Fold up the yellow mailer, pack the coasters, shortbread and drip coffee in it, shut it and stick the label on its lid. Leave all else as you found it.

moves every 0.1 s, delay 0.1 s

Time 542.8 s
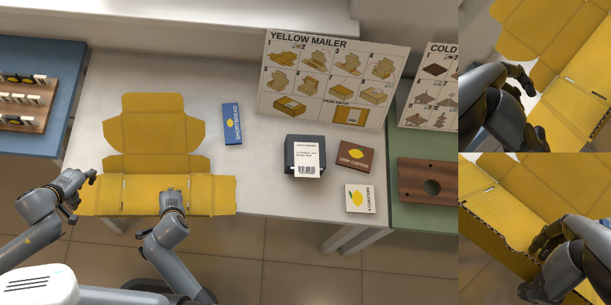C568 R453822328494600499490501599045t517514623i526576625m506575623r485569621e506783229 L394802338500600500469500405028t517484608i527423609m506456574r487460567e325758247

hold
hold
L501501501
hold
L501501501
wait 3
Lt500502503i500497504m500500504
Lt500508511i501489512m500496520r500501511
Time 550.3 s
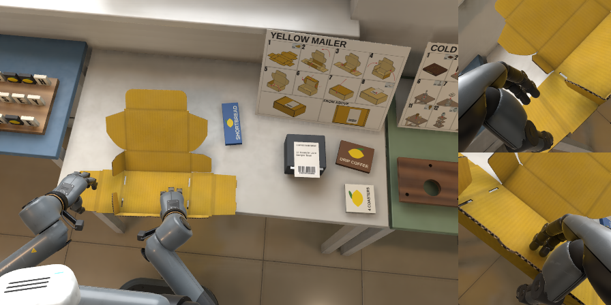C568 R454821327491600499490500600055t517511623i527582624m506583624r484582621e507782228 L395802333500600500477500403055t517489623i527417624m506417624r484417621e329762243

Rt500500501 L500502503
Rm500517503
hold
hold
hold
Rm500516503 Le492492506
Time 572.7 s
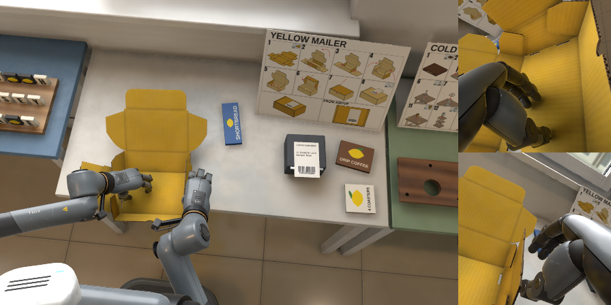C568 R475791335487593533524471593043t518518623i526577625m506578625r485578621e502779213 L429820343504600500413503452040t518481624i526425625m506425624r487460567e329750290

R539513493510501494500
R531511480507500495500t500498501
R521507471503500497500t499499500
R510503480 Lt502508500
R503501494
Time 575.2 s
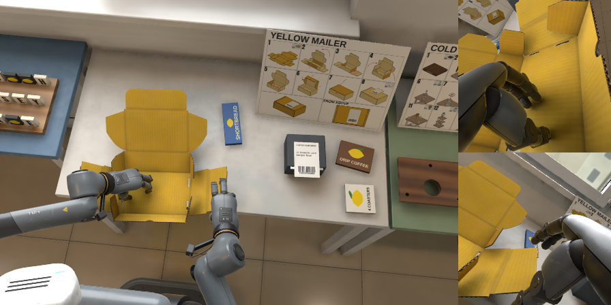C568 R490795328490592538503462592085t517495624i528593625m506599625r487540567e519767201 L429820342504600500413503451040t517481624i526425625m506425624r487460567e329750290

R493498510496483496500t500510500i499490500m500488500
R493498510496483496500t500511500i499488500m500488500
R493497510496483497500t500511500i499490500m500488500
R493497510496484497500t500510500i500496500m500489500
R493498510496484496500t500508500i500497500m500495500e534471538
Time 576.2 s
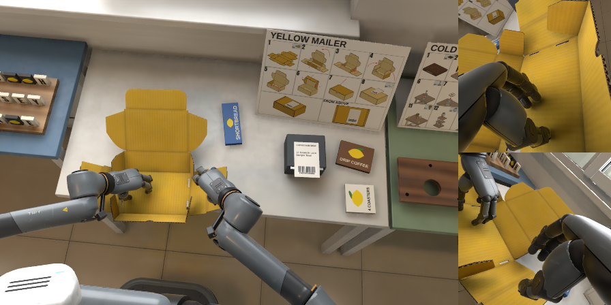C568 R483792337488598517441479578038t517520624i526573625m506574624r487540567e559741239 L429820342504600500413503451040t517481624i526425625m506425624r487460567e329750290

R493501513497483497500i500502500r500500501
R492503515498484497500r500500501 Lt502507501
R491504516498484496500
R491505517497483496500
R491505518497483496500 Lt502506502
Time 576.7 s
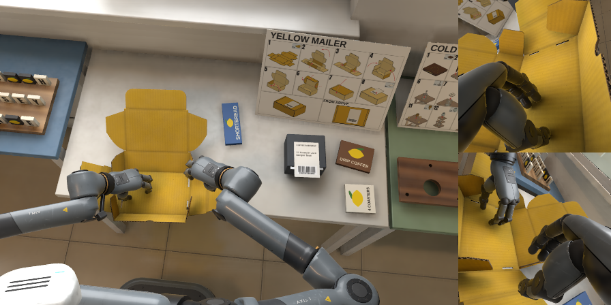C568 R479793344491599509418488556040t517518624i526575624m506575624r487540567e561733259 L429820342504600500413503451040t517481622i526425625m506425624r487460567e329750289

R490505517498483497500
R491505517498483497500
R491506517498483496500 Lt502506502
R491506518498483496500
R491506518498484496500
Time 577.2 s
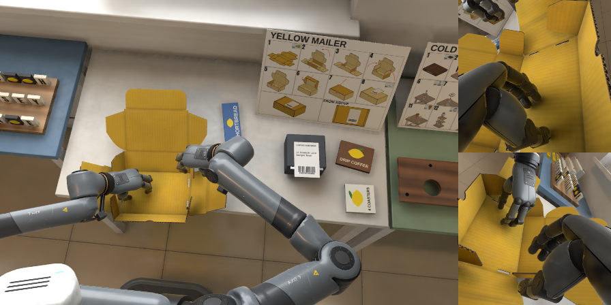C568 R474796352496600502404496527040t517518624i526575624m506575624r487540567e554735276 L429820342504600500413503451039t517481623i526425625m506425624r487460567e329750289

R491505516498485496500
R494503510499490498500
hold
hold
hold
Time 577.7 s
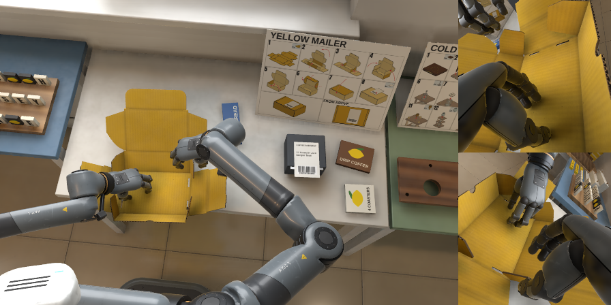C568 R472797357500600500400500509040t517518624i526575624m506575624r487540567e547738287 L429820342504600500413503451039t517481624i526425625m506425624r487460567e329750290

hold
hold
R500501502
R500502503
hold
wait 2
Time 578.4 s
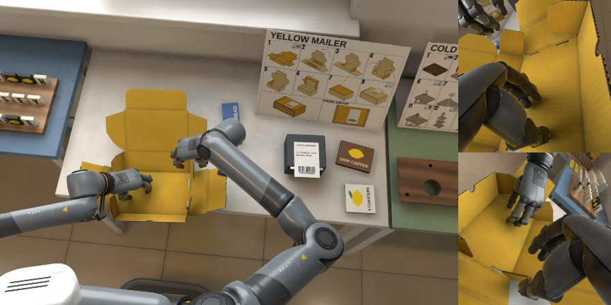C568 R472797357500600500400500509040t517518624i526575624m506575624r487540567e547738287 L429820342504600500413503451039t517481624i526425625m506425624r487460567e329750290

L500501501500500500500
hold
R500500501 Lt500504500
Lt499497499
Lt498496499
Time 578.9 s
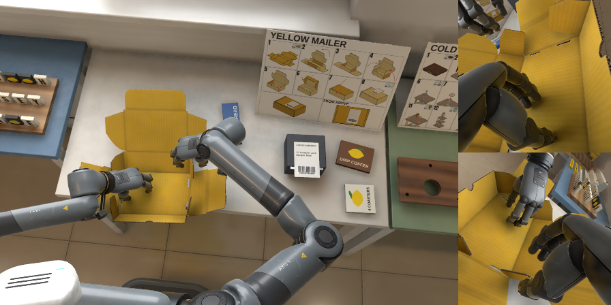C568 R472798358500600500400500509040t517518624i526575624m506575624r487540567e547738287 L429820343503600499413502451044t518486624i526425625m506425624r487460567e329750290

hold
Lt499496499
L500500500500500500500t499496499
L500500500t499495499
hold
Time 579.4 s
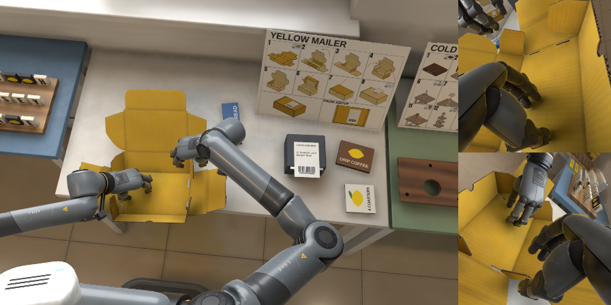C568 R472798358500600500400500509040t517518624i526575624m506575624r487540567e547738287 L429820342503600499413502451040t517482623i526425625m506425624r487460567e329750290

Lt500500501
hold
R500504500t500506499i500495500m500495500 Lt500507501i501494500m500494501
R501512502 Lt500514500i501488500m500488501
R501517503t500506500m500495500 Lt501521499i502484500m500484500
R501518503t500504500i500496500m500495500 Lt501521499i502483500m500482500
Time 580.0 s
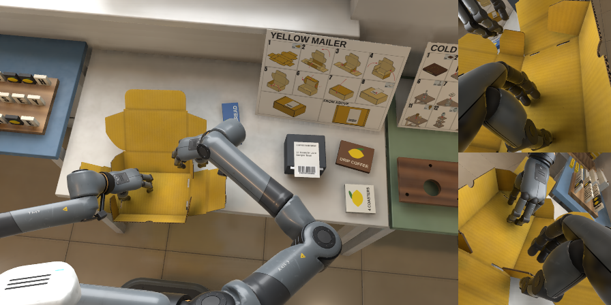C568 R472801358500600500400500509031t517523623i526571624m506571625r487540567e546739287 L429820343503600500413503451055t516489624i527417625m506417625r487460567e329750290

R501518502t500503500i500496500m500495500 Li501486500m500486500
R500518502t500504500i500496500m500495500 Lt500507500m500491500
R501514502t500504500i500496500m500495500
Rt500504500i500496500m500495500
R500501500t500504500i500496500m500495500
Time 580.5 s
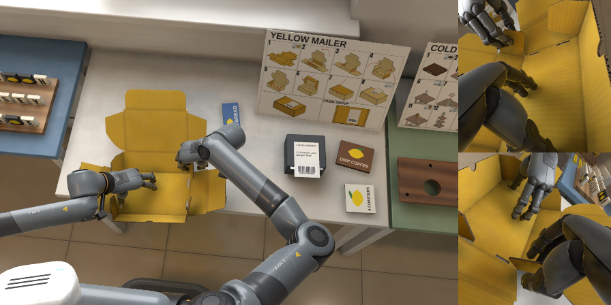C568 R472809360500600500400500509020t517528624i525565625m506564625r487540567e543743288 L429820343503600500413503451090t517507623i528400625m506400625r487460567e329750290

Rt500504500i500495500m500495500
Rt500504500i500495500m500495500
Rt500504500i500495500m500495500
Rt500504500i500495500m500495500
Rt500505500i500495500m500499500
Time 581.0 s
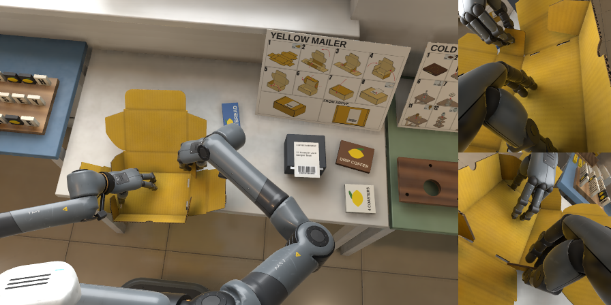C568 R472809360500600500400500509008t517533624i525558625m506557625r487540567e543743288 L429820343503600500413503451090t517507623i528400625m506400625r487460567e329750290

R499500498t500499500i500495500
R497501493t500502500i500498500m500497499
R496501490t501508497i500498498m500493497r500500499
R496501490t501516495i500495497m500491496r500500497
R496503490t502519493i499493497m500491496
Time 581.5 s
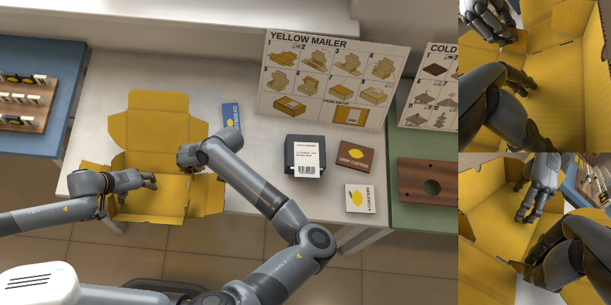C568 R471809357500600500400500509001t517536623i524553624m506555625r487540567e544743286 L429820343503600500413503451090t517507623i528400625m506400625r487460567e329750290

R496504490499500500500r500500497
R496505490498500500500t502515494m500492496r500500497
R496507490497500500500i499493497r500500497
R496509490496500500500i499492497m500493497r500500497
R497511490496500500500t501514495r500500497
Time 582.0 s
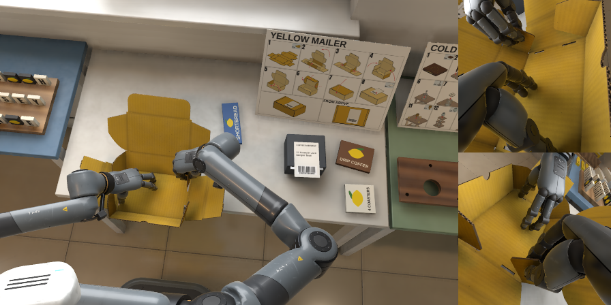C568 R468810352500600498400500509000t517539622i524553624m506552623r487540562e545744285 L429820343503600500413503451090t517507623i528400625m506400625r487460567e329750290

R498512492496500500500
R499512493496500500500i499491496m500494498r500501497
R500513495 L499495500500499499500
R501514496498500499500 L497484497
R501514498i499490496m500495498r500501499 L497471496500500499500
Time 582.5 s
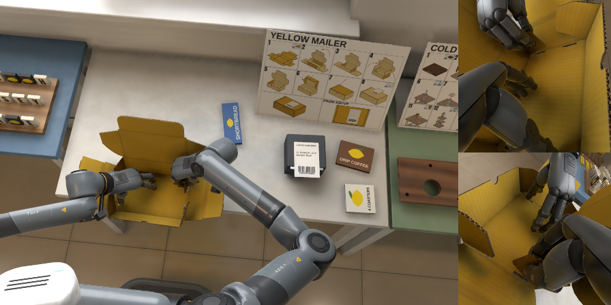C568 R467814348499600493400500509000t518539622i524554624m506552623r487541558e544745284 L429818342504600500413504451090t517507623i528400625m506400625r487460567e329750289

R501515500 L499462498
R502513500 L499460499
L496464499500498500500
R503510501t501515495i499492497m500494497r500501499 L490473497500494498500
L483485495499488496500
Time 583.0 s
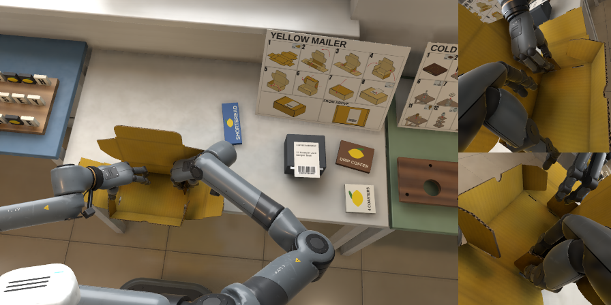C568 R467816347500600493400500509000t518539622i524554624m506551623r487542557e544746284 L426798340506600501414505449090t517507624i528400625m506400625r487460567e323740289

L479494494499484495500
L477497494499483494500
L477498494499483494500
L477498493500483494500
L477498493500483494500
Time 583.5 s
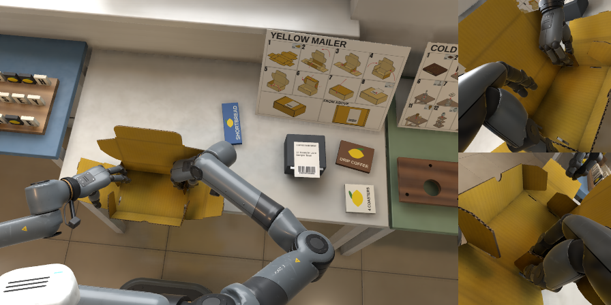C568 R466816347500600494400500509000t518539623i524554624m506551623r486543556e544746284 L414794336516599504435513425090t517507624i528400625m506400625r487460567e314735273

L476498493499483495500
L473499494499483494500
L470501495498483492500
L468502495497484491500e498487459
L467502495497484491500
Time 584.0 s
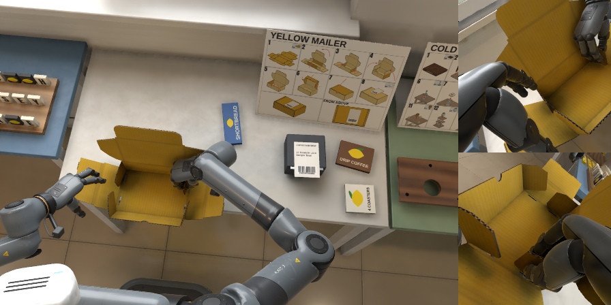C568 R466816347500600494400500509000t518539623i524554624m506551623r486543556e544746284 L400792332528596509464519408090t517507624i528400625m506400625r487460567e310730251

L466503496497484492500
L465504497497484492500
L465511499495485492500
L466522503492486492500
L474522505493490493500
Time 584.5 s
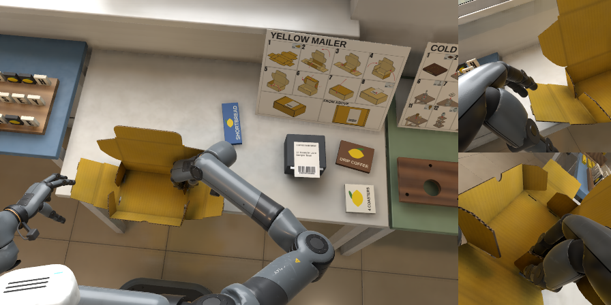C568 R467816347500600494400500509000t518539623i524554624m506551623r486543556e544746284 L381795329540591512495515401090t517507624i528400625m506400625r487460567e313727230

L488512504496495497500
hold
hold
hold
hold
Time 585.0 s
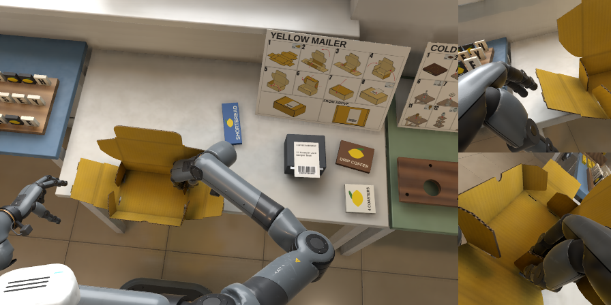C568 R466816347500600494400500509000t518539623i524554624m506551623r486543556e544746284 L376800330544589510503510401090t517507624i528400625m506400625r487460567e314727228

R503510501t502524489i499487495m500490495r500500501
R503512501t504533482i499482491m500485491
R503514501
R503515501t504533482
hold
hold
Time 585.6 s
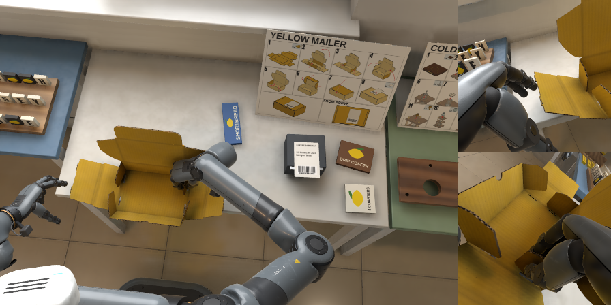C568 R466817347500600495400500509000t518540622i524555624m506551623r486543557e544747284 L376800329544589510503510401090t517507624i528400625m506400625r487460567e314727228

R503515501 L495513508500505494500
L491524512500509488500
R503515501 L492527511499507489500
L497525507498503492500
R504515501 L507515503498500495500
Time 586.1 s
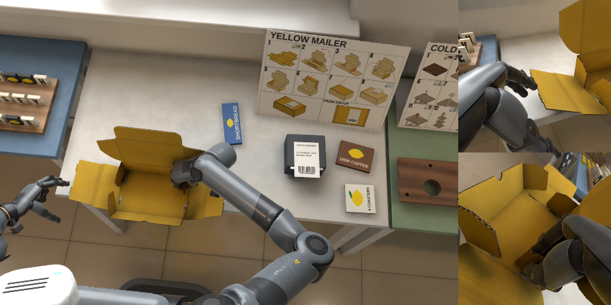C568 R466817347499600495400500509000t518540622i524555624m506551623r486543556e544747283 L374809332557582505494510401090t517507624i528400625m506400625r487460567e311727237

L516504500
L524497499500500501500
L531493499500501503500
L534494499499501506500
L535498498499500509500e510525498
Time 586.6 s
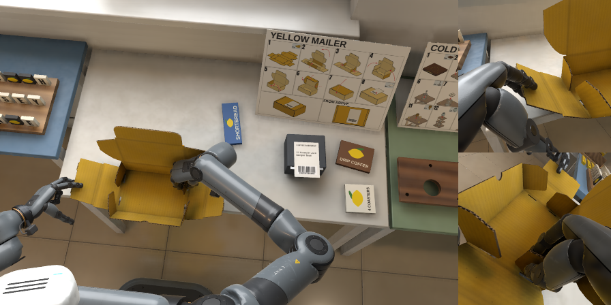C568 R466817347499600495400500509000t518541622i524555624m506551623r486543557e544747283 L386809331557582504494509401090t517507624i528400625m506400625r487460567e313734236

L535502498499499512500e514532500
L532505499499497514500e517536503
L528505500498494515500
L524503501498492516500
L520502501499491516500
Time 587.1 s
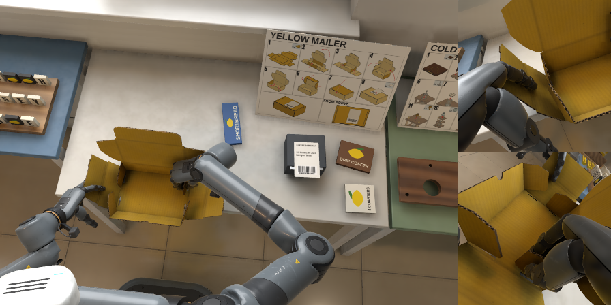C568 R466817347499600495400500509000t518540622i524555624m506551623r486543557e544747283 L403810329532595506501506400090t517507624i528400625m506400625r487460567e325757237

L515503502499490516500
R503515502 L513504501499490516500
R503516502 L512504501499490515500
L507504502498494509500
hold
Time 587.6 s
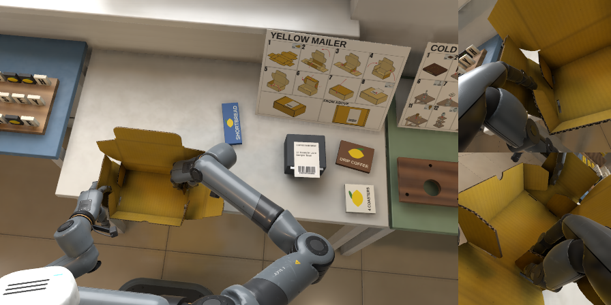C568 R466817347499600496400500509000t518540622i524555624m506551622r486543557e544747283 L409809328507599510516509402090t517507623i528400625m506400625r487460567e338770242

hold
L494497503498505494500e483487497
L488489503498509488500e469473491
L482484504499510485500
L479481505500509485500
